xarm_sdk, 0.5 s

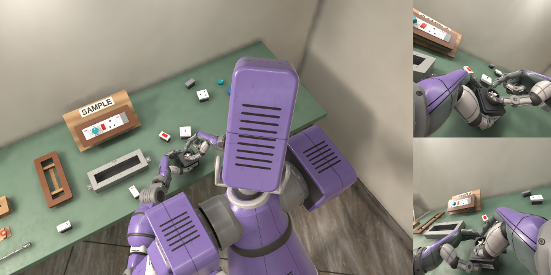R 438 -5 81, 4 79 -61, 100 -5 0, 16, tips 16 25 124, 16 68 126, 6 45 63, -10 43 56. L 440 16 35, 3 -89 -45, -100 -3 0, 57, tips 15 -9 124, 21 -81 125, 4 -82 125, -12 -82 121. Base. Camera -155 229 1210, 47 -24 -85, -49 -87 -2
right.set_servo_cartesian([437.6, -4.9, 80.6, 179.9, -52.1, 87.3])
right.set_gripper_position(146)
right.move_thumb(15.9, 25.1, 124.4)
right.move_index(16.0, 68.0, 125.8)
right.move_middle(6.4, 45.1, 63.0)
right.move_ring(-10.3, 43.4, 55.8)
left.set_servo_cartesian([439.5, 15.8, 34.5, -179.9, -63.0, -88.5])
left.set_gripper_position(507)
left.move_thumb(15.0, -9.2, 124.0)
left.move_index(20.6, -81.2, 125.3)
left.move_middle(3.9, -81.6, 125.2)
left.move_ring(-11.9, -81.7, 121.1)
base.move(0.0, 0.0, 0.0)

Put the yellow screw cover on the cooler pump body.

right.set_servo_cartesian([456.3, -63.5, 88.8, 179.6, -44.5, 95.3])
right.set_gripper_position(470)
right.move_thumb(15.2, -0.8, 124.5)
right.move_index(15.3, 94.9, 125.9)
right.move_middle(6.4, 44.0, 73.2)
right.move_ring(-10.2, 40.2, 65.1)
left.set_servo_cartesian([439.2, 16.1, 34.7, -180.0, -63.0, -88.4])
left.set_gripper_position(375)
left.move_thumb(15.3, -24.3, 122.5)
left.move_index(21.0, -72.0, 124.7)
left.move_middle(4.1, -76.5, 124.6)
left.move_ring(-11.5, -79.0, 120.8)
base.move(-0.1, 0.2, 0.0)
